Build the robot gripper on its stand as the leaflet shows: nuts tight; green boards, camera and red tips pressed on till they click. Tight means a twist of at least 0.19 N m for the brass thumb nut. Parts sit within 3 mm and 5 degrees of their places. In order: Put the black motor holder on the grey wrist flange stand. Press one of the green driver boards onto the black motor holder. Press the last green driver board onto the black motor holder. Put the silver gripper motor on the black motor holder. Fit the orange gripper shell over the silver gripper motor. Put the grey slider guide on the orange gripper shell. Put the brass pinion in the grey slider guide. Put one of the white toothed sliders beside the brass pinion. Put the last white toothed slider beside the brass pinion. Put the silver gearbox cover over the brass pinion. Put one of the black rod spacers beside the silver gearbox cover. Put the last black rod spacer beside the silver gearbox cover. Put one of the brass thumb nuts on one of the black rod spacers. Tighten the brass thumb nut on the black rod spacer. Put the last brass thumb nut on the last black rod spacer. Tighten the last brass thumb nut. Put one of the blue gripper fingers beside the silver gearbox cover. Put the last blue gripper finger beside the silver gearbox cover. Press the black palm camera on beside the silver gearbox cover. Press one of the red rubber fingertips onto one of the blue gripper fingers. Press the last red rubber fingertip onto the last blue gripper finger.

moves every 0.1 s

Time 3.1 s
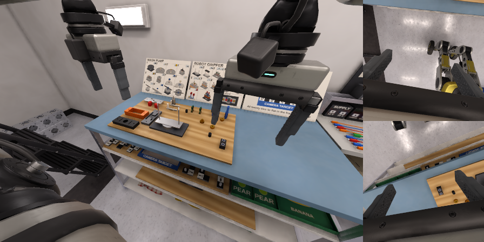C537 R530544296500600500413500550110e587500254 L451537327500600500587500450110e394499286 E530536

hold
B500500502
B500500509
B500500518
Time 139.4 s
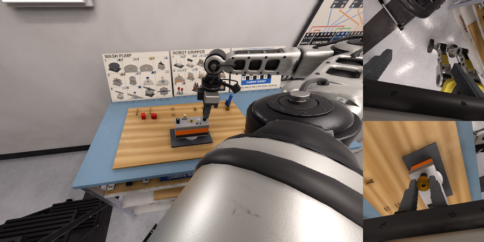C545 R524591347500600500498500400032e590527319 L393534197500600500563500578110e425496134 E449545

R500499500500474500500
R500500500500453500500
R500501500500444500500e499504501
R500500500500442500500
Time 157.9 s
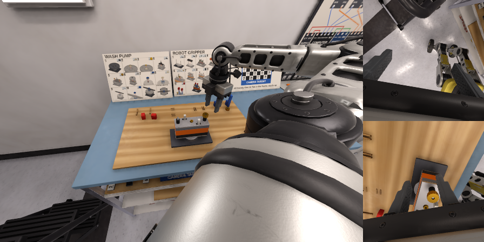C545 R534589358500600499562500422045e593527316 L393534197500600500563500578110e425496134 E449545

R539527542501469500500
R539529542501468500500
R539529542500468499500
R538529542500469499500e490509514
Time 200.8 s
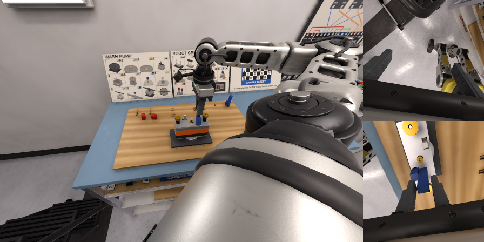C545 R516584346501600500486500599028e585529325 L393535197500600500563500578110e425496134 E449545

hold
R500497500
R500487500
R502478502
R513478514
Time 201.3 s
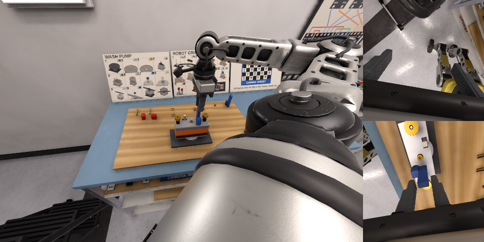C545 R517578346500600500486500599028e585529325 L393535197500600500563500578110e425496134 E449545

R525485527500500500511
R533499534e512500487
R536512537500499500500
R536518539
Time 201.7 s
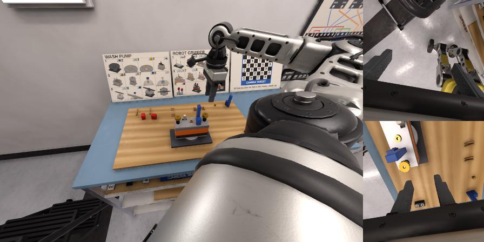C545 R529577360500600500486500599039e589528321 L393535197500600500563500578110e425496134 E449545

R536519539
R536518538
R537518538
R537518539
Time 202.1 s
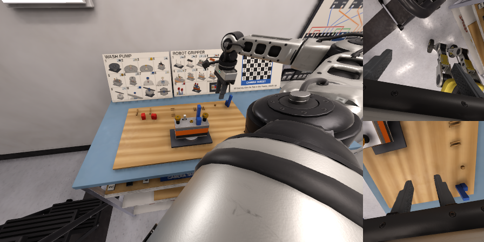C545 R547586379500600499486501599039e589528321 L393535197500600500563500578110e425496134 E449545

R536519539
R535519539
R535518538
R534518537
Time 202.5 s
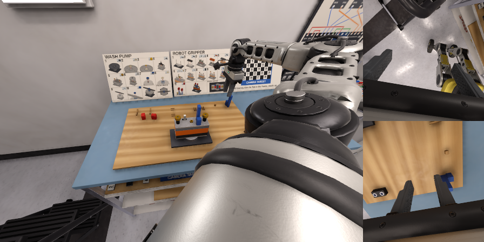C545 R561593394500600499486501599039e584529326 L393535197500600500563500578110e425496134 E449545

R532517536501499500500
R526514530
R519511522
R511506512
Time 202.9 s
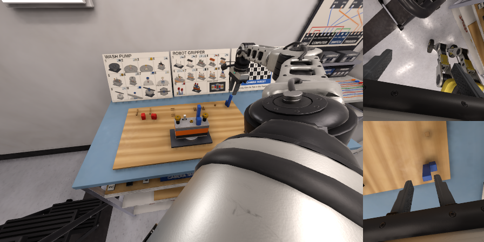C545 R573599406499600500485500599039e574535335 L393535197500600500563500578110e425496134 E449545

hold
hold
hold
hold
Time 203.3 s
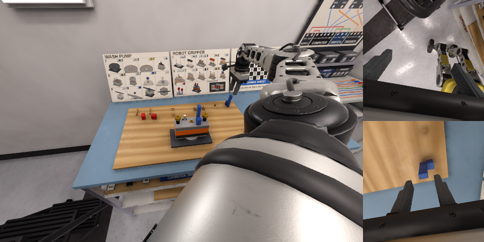C545 R574599407500600500485500599039e573535336 L393535197500600500563500578110e425496134 E449545

R499509501500501499500
R498517501500502499500
R498523500
R500524500
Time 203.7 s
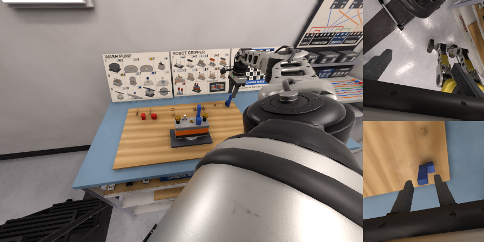C545 R573606408501600500486500599039e571537337 L393535197500600500563500578110e425496134 E449545

R500517500
R500509500
hold
hold
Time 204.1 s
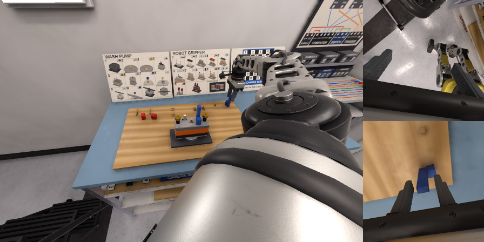C545 R574611408501600500486500599039e570539338 L393535197500600500563500578110e425496134 E449545

R500500500500500500461
hold
hold
hold
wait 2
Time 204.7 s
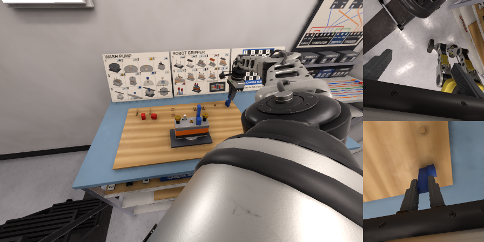C545 R574611408501600500486500599018e570539338 L393535197500600500563500578110e425496134 E449545

R499487500
R498474498
R489469490
R480470482
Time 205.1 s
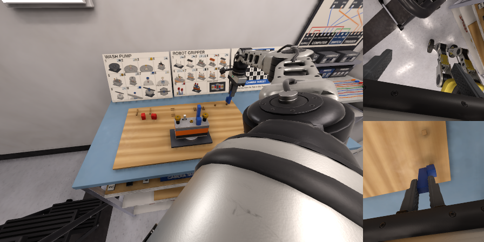C545 R571602406501600500486500599018e575535335 L393535197500600500563500578110e425496134 E449545

R473470475
R466471468e524491480
R461472464499500501500e520495481
R460472463
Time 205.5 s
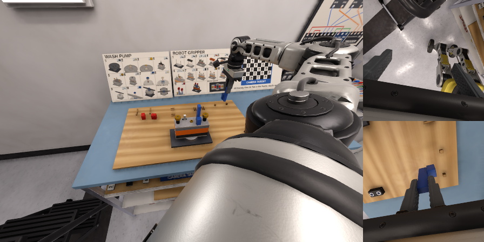C545 R557589393501600501486499599018e585530326 L393535197500600500563500578110e425496134 E449545

R460472462
R460472462
R459472463
R459472463
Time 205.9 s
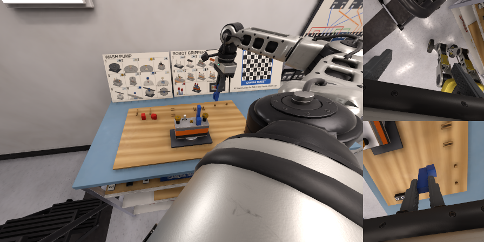C545 R538575374500600501486499599018e587529323 L393535197500600500563500578110e425496134 E449545

R459472463
R459471463
R458472462
R458474462
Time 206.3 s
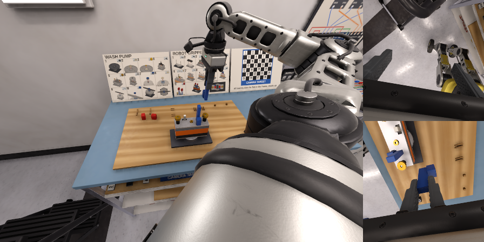C545 R523564360500600501486499599018e583530327 L393535197500600500563500578110e425496134 E449545

R460488464
R465515469
R473532476
R483532484
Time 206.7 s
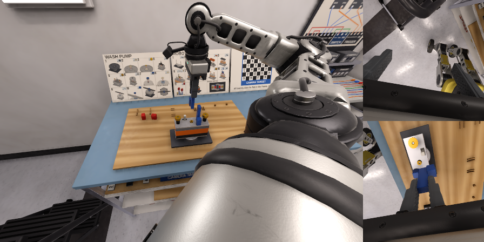C545 R508568346501600500486500599018e576532334 L393535197500600500563500578110e425496134 E449545

R491522491
R496510496
hold
hold
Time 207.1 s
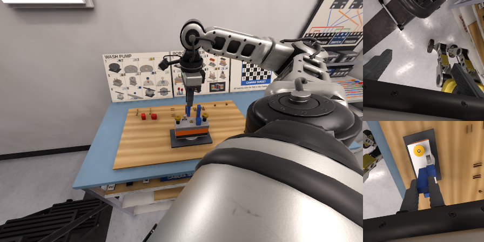C545 R505573344500600500486500599018e576532334 L393535197500600500563500578110e425496134 E449545

R495502499
R490504498
R492506498
R497506499
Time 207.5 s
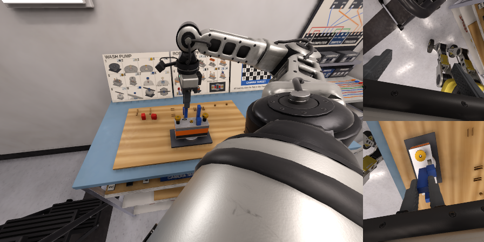C545 R503575343500600500486500599018e573533336 L393535197500600500563500578110e425496134 E449545

R500505500
R500505500
R500506500
R500506500
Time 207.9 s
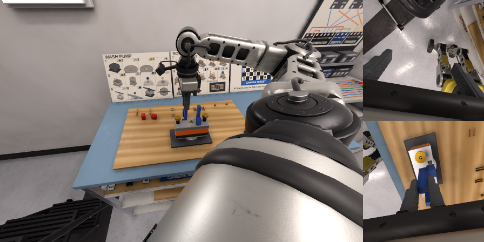C545 R503578343500600500486500599018e574533335 L393535197500600500563500578110e425496134 E449545

R500503500500499500500
R500501500
hold
hold
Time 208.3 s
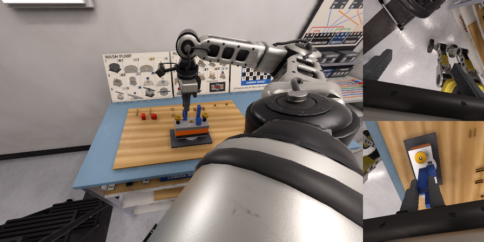C545 R503578343500600500485500599018e574533335 L393535197500600500563500578110e425496134 E449545

R500507501
R500514501
R500513501
R499508500
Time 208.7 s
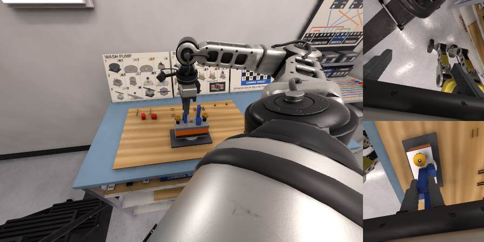C545 R503583344500600500485501599018e574533335 L393535197500600500563500578110e425496134 E449545

hold
R500501500
hold
hold
R500501500500500500510
